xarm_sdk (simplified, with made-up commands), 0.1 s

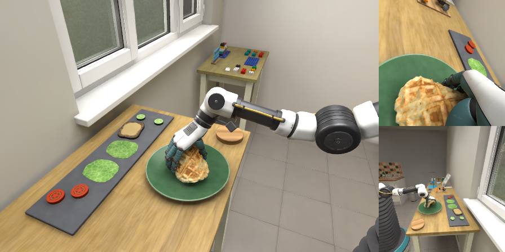R 644 -226 40, 1 1 -100, 77 64 1, 96, tips 15 -15 121, 21 100 126, 4 100 126, -12 95 122, -28 95 106. Base. Camera 534 338 582, 15 -81 -57, -98 -20 2
arm.set_servo_cartesian([643.7, -226.4, 40.0, 179.4, -0.2, 130.1])
arm.set_gripper_position(850)
arm.move_thumb(15.4, -14.9, 121.5)
arm.move_index(21.0, 99.7, 125.7)
arm.move_middle(4.0, 100.1, 125.7)
arm.move_ring(-12.4, 95.0, 121.7)
arm.move_little(-27.6, 95.2, 106.5)
base.move(0.0, 0.0, 0.0)

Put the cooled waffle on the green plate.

arm.set_servo_cartesian([643.8, -226.7, 29.0, 179.3, -0.2, 129.8])
arm.set_gripper_position(845)
arm.move_thumb(15.5, -13.2, 122.5)
arm.move_index(20.9, 98.4, 126.2)
arm.move_middle(4.0, 99.6, 125.7)
arm.move_ring(-12.4, 94.3, 122.1)
arm.move_little(-27.7, 95.2, 106.5)
base.move(0.0, 0.1, 0.0)
